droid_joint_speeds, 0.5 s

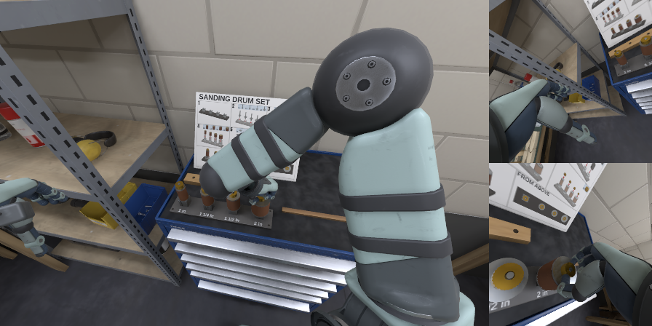R joints 149 2 38 122 67 -29 76, 409 -207 100, -1 0 -100, 21 -98 0, 11, tips 13 23 90, 15 55 92, 5 37 53, -8 35 47. L joints 168 45 60 126 73 -23 -12, 398 199 272, 1 -1 -100, -100 0 -1, 81, tips 13 10 103, 18 -89 104, 3 -89 105, -11 -90 102. Torso joints 770. Base. Camera 129 -31 549, 67 -29 -68, -39 -92 0

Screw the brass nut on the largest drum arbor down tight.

[-0.16, -0.16, -0.18, -0.46, 0.10, -0.65, 0.46, 1.00, 0.002, 0.002, 0.001, 0.000, 0.000, 0.000, 0.000, 0.000, 0.000, 0.000, 0.002, -0.002, 0.01, 0.00, 0.00, 0.00, 0.00, -0.01, 0.00, 0.00, 0.000, 0.000, 0.000, 0.000, 0.000, 0.000, 0.000, 0.000, 0.000, 0.000, 0.000, 0.000, -0.002, 0.000, 0.000, 0.000]
